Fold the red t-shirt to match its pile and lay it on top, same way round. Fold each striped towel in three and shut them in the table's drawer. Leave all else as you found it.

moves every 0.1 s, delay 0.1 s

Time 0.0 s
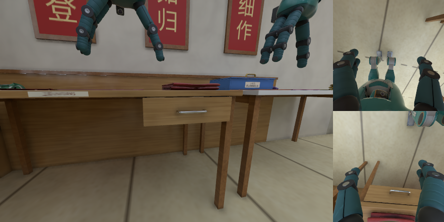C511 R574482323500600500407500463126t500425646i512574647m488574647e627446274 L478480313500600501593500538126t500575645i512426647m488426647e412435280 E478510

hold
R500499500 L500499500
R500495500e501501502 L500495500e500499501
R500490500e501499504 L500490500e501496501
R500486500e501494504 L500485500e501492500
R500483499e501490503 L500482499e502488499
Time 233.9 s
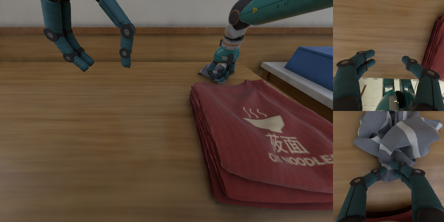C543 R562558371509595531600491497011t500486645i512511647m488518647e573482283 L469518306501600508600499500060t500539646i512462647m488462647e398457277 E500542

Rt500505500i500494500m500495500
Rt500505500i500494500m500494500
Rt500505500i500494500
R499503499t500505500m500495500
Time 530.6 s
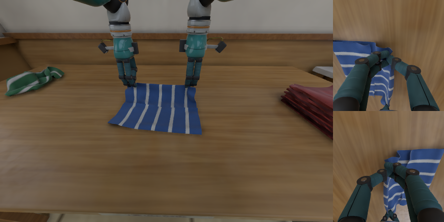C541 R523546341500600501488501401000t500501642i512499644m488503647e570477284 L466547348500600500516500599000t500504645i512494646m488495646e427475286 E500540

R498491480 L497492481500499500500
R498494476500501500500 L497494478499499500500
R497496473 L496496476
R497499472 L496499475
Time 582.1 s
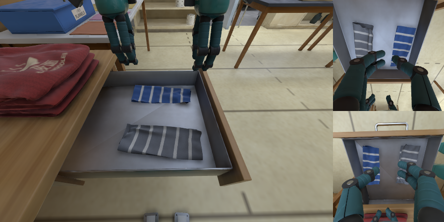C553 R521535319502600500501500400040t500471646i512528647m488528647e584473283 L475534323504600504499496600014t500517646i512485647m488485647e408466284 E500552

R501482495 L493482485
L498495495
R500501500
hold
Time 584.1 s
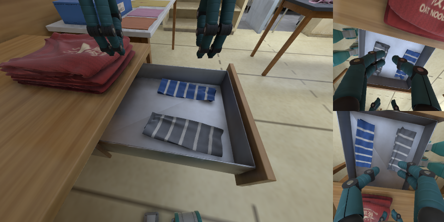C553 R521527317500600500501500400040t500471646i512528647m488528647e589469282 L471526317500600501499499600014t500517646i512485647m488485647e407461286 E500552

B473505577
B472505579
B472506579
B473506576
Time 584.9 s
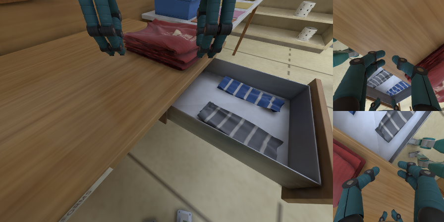C553 R521527317501600500501500400040t500471646i512528647m488528647e589469282 L472526317501600501499499600014t500517646i512485647m488485647e407461286 E500552

B486504542
B490503530
B493502519
B497501508
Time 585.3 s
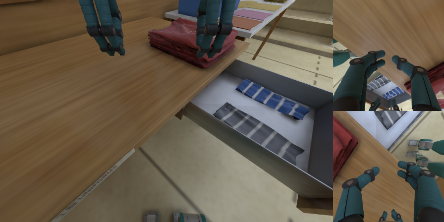C553 R521527317501600500501500400040t500471646i512528647m488528647e587469283 L472526317501600501499499600014t500517646i512485647m488485647e406461284 E500552

B499502505
B499505508
B498510515
B497515522
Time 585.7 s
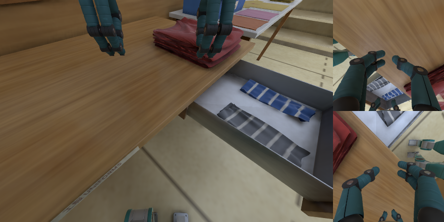C553 R521527317500600500501500400040t500471646i512528647m488528647e587469282 L471526317500600501499499600014t500517646i512485647m488485647e405461283 E500552

B496519529
B495522535
B493525540
B493528543
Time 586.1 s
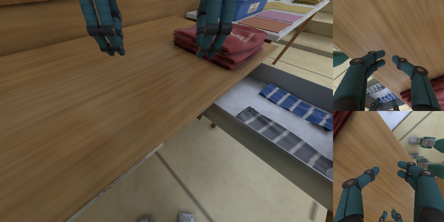C553 R521527317500600500501500400040t500471646i512528647m488528647e589469282 L471526317500600501499499600014t500517646i512485647m488485647e407461284 E500552

B492531547
B491533552
B491535556
B491537558
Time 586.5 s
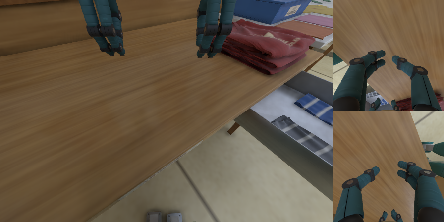C553 R521527317500600500501500400040t500471646i512528647m488528647e590469281 L471526317500600501499499600014t500517646i512485647m488485647e408461285 E500552

B490538559
B490537559
B490538560
B490537558
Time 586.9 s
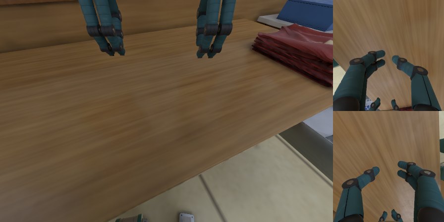C553 R521527317500600500501500400040t500471646i512528647m488528647e590469281 L471526317501600501499499600014t500517646i512485647m488485647e409461285 E500552

B490537557
B491536556
B491533553
B492531549
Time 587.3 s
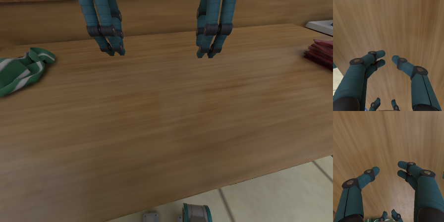C553 R521527317501600500501500400040t500471646i512528647m488528647e590469281 L472526317501600501499499600014t500517646i512485647m488485647e408461285 E500552

B493529545
B494526541
B494523536
B495519530
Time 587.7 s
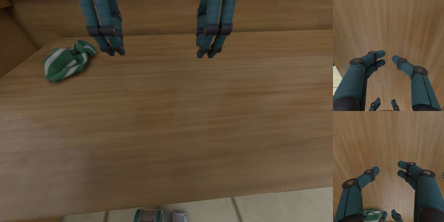C553 R521527317501600500501500400040t500471646i512528647m488528647e589469282 L472526317501600501499499600014t500517646i512485647m488485647e407461284 E500552

B496515524
B498511518
B499508511
B500504505
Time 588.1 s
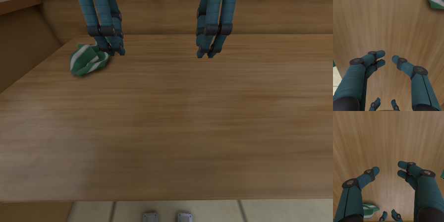C553 R521527317501600500501500400040t500471646i512528647m488528647e587469283 L472526317501600501499499600014t500517646i512485647m488485647e406461283 E500552

hold
hold
E501499
E511484
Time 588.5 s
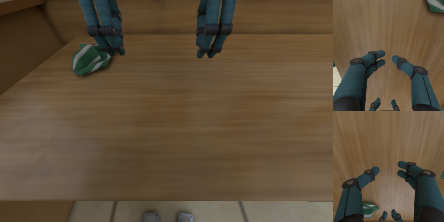C553 R521527317500600500501500400040t500471646i512528647m488528647e586469283 L472526317500600501499499600014t500517646i512485647m488485647e405461282 E500552

E530455
E551424
E562407
E559412
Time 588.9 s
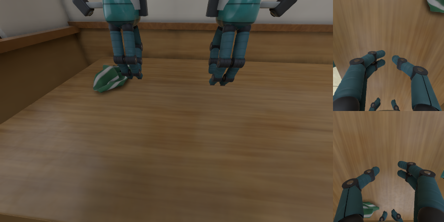C541 R533531311500600500487500401040t500471646i512528647m488528647e593473268 L483530317500600501513499599014t500517646i512485647m488485647e413466292 E508540

E541438
hold
hold
hold
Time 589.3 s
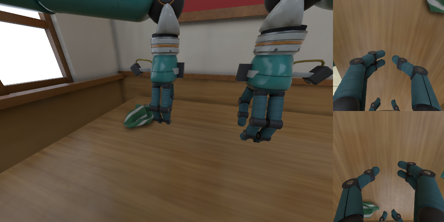C526 R547537302500600500470500404040t500471646i512528647m488528647e598479249 L499536317501600501530499595014t500517646i512485647m488485647e425472304 E518525

hold
hold
hold
L500498504501503500500t500501500i500499500m500498500
L499497508503505501500t500510500i500490500m500489500
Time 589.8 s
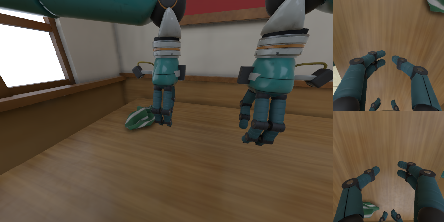C526 R547537302500600500470500405040t500471646i512528647m488528647e599480249 L500537317501600501531499595014t500517646i512485647m488485647e426472305 E518525

L499498511503507501500t500511500i500489500
L499500512503508501500
L499501514503510502500
L498502515504511502500
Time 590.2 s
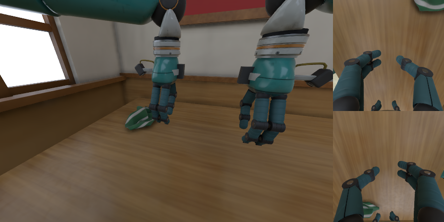C526 R547537302500600500470500405040t500471646i512528647m488528647e599480249 L499536322499600505541496591035t500527646i512475647m488475647e426471305 E518525

L498502516504512502500
L498502517504512502500
L498502519505513502500
L498503520505514503500
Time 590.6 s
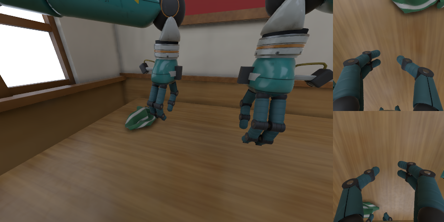C526 R547537302500600500470500405040t500471646i512528647m488528647e599480249 L498537329497599511557492582036t500527646i512474647m488474647e427471305 E518525

L498503521506515503500
L498502522506516503500
L498502523506516503500
L498502524506516503500
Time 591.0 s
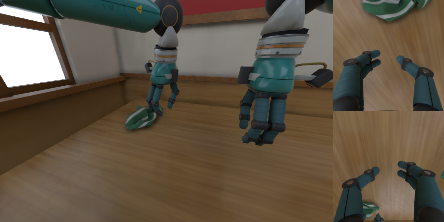C526 R547537302500600500470500405040t500471646i512528647m488528647e598480249 L497538339496598520574489566036t500527646i512474647m488474647e428471305 E518525

L497503524506517502500
L497503524506517503500
L496503524506517503500
L498503524506517503500
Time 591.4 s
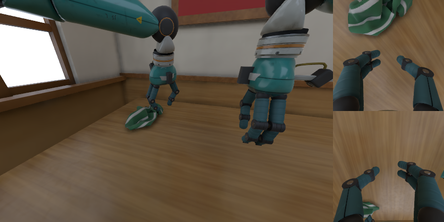C526 R547537302500600500470500405040t500471646i512528647m488528647e599480249 L497539349498596529589488544036t500527646i512474647m488474647e429471305 E518525

L497503525506517503500
L497503523506517503500
L496503523506517503500
L497503523506516502500
